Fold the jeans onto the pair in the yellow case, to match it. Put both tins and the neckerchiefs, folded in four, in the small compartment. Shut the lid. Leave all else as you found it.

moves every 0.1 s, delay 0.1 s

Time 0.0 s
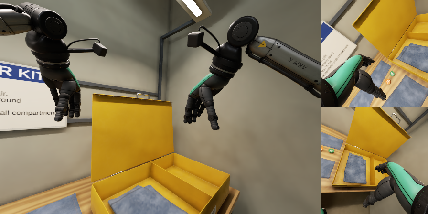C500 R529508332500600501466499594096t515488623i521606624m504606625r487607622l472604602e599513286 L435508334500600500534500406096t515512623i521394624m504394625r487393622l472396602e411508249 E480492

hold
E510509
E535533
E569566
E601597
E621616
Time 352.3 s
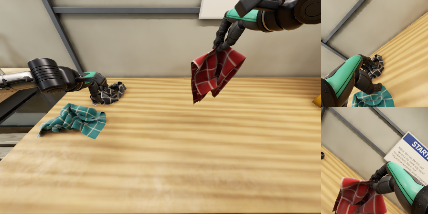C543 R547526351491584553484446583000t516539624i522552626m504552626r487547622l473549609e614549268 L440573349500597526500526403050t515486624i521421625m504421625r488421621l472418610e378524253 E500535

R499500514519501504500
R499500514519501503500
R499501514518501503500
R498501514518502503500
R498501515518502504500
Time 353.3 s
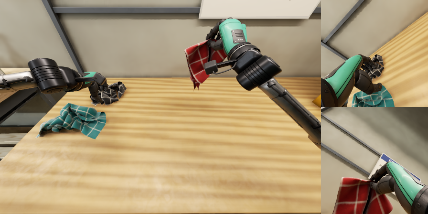C543 R545525367486535593495406535000t516539624i522552626m504552626r487547622l473549609e609570261 L440573349500597525500525403050t515486624i521421625m504421625r488421621l472418610e378524253 E500535

hold
hold
hold
hold
hold
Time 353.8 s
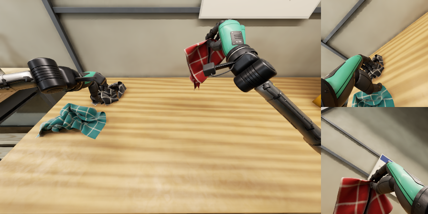C543 R545525367486534593495406534000t516539624i522552626m504552626r487547622l473549609e608571261 L440573349500597526500526403050t515486624i521421625m504421625r488421621l472418610e378524253 E500535

hold
hold
hold
hold
hold
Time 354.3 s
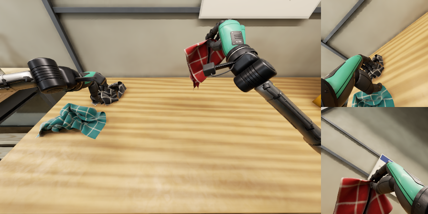C543 R545525367487534593495406534000t516539624i522552626m504552626r487547622l473549609e608571261 L440573349500597526500526403050t515486624i521421625m504421625r488421621l472418610e378524253 E500535

hold
hold
R504496495493501499500
R507494489485501498500
R509494486482501498500
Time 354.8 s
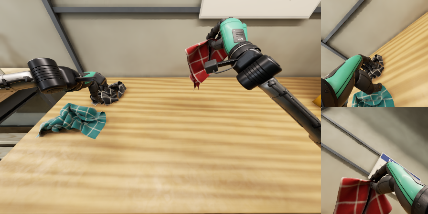C544 R546524365488544589494410543000t516539624i522552626m504552626r487547622l473549609e612565262 L440573349500597526500526403050t515486624i521421625m504421625r488421621l472418610e378524253 E500535

R509495486482501498500
R508495486481500498500
R508495487481500498500
R508495487482500498500
R508495487482501498500
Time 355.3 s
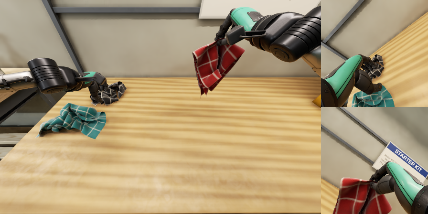C543 R551523357491571570492430571000t516539624i522552626m504552626r487547622l473549609e616552263 L440573349500597526500526403050t515486624i521421625m504421625r488421621l472418610e378524253 E500535

R508495488482501498500
R508495488482500498500
R508495488481500498500
R508495488481501498500
R508496488482501497500
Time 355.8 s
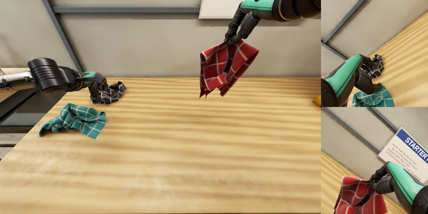C543 R556522349495591542491458590000t516539624i523552626m504552626r487547622l473549609e614544269 L440573349500597526500526403050t515486624i521421625m504421625r488421621l472418610e378524253 E500535

R508496488482501497500
R508496488482501498500
R507497489483501498500
R504498493489500499500
hold
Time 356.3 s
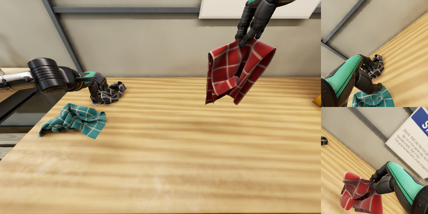C543 R560521343498599514491486599000t516539624i523552626m504552626r487547622l473549609e609538275 L440573349500597526500526403050t515486624i521421625m504421625r488421621l472418610e378524253 E500535

hold
hold
hold
hold
B500499500
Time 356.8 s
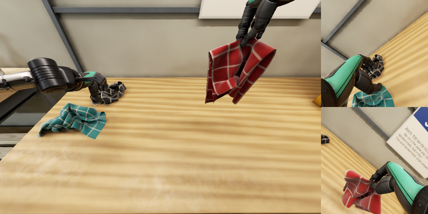C543 R560521343498599514491486599000t516539624i523552626m504552626r487547622l473549609e609538276 L440573349500597526500526403050t515486624i521421625m504421625r488421621l472418610e378524253 E500535

B500497500
B499493500
B499489500
B499486500
B498483500
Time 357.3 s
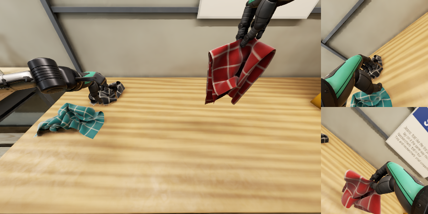C543 R560521343499599514491486599000t516539624i523552626m504552626r487547622l473549609e609538276 L440573349500597526500526403050t515486624i521421625m504421625r488421621l472418610e379524253 E500535

B498479500
R501499499 B498476500
B498473500
B497470500
B497467500
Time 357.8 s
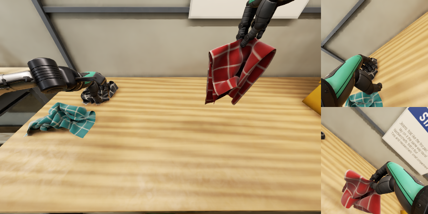C543 R560521343499599514491486599000t516539624i523552626m504552626r487547622l473549609e609538275 L440573349501597526500526403050t515486624i521421625m504421625r488421621l472418610e379524253 E500535

B496464500
B496461500
B496458500
B496455500
B496453500
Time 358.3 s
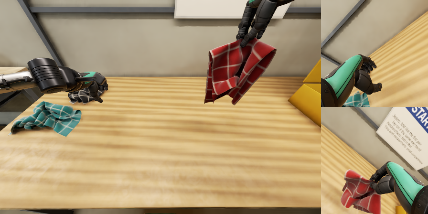C543 R560521343499599514491486599000t516539624i523552626m504552626r487547622l473549609e610538276 L440573349501597526500526403050t515486624i521421625m504421625r488421621l472418610e379524253 E500535

B496451500
B495449500
B495446500
B495444500
B495443500
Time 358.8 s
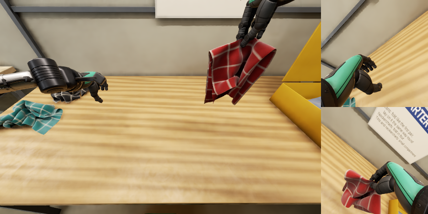C543 R560521343499599514491486599000t516539624i523552626m504552626r487547622l473549609e609538276 L440573349501597526500526403050t515486624i521421625m504421625r488421621l472418610e379524253 E500535

B494442499
B494440499
B494438500
B494437500
B494437500
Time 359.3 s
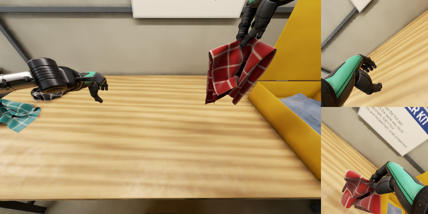C543 R560521343499599514491486599000t516539624i523552626m504552626r487547622l473549609e609538276 L440573349500597526500526403050t515486624i521421625m504421625r488421621l472418610e379524253 E500535

B494436500
B494435500
B494435500
B494435500
B494434500
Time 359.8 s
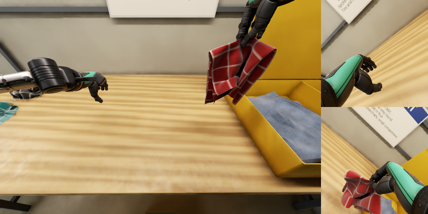C543 R560521343499599514491486599000t516539624i523552626m504552626r487547622l473549609e609538276 L440573349500597526500526403050t515486624i521421625m504421625r488421621l472418610e378524253 E500535

B494434500
B494435500
B494436500
B494437500
B494437500
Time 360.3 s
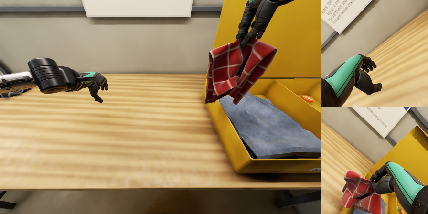C543 R560521343498599514491486599000t516539624i523552626m504552626r487547622l473549609e609538276 L440573349500597526500526403050t515486624i521421625m504421625r488421621l472418610e378524253 E500535

B494438500
B495440500
B495441500
B495442500
B494444500
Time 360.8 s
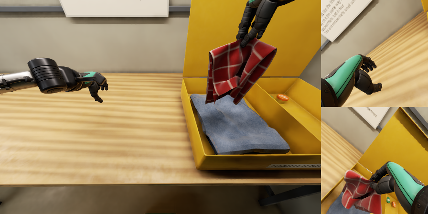C544 R560521343498599514491486599000t516539624i523552626m504552626r487547622l473549609e609538275 L440573349500597526500526403050t515486624i521421625m504421625r488421621l472418610e378524253 E500535

B495447499
B495449500
B495450500
B495452500
B496455500
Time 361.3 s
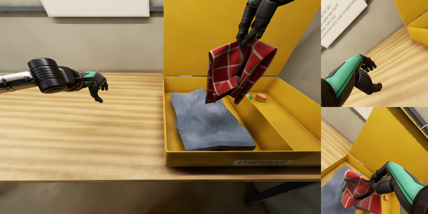C543 R560521343498599514491486599000t516539624i523552626m504552626r487547622l473549609e609538276 L440573349500597526500526403050t515486624i521421625m504421625r488421621l472418610e378524253 E500535

B497458500
B497461500
B496464500
B496466500
B497469500
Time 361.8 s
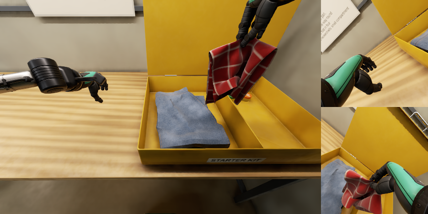C543 R560521343498599514491486599000t516539624i523552626m504552626r487547622l473549609e609538275 L440573349500597526500525403050t515486624i521421625m504421625r488421621l472418610e378524253 E500535

B498472500
B498476500
B498479500
B498482500
B499485500
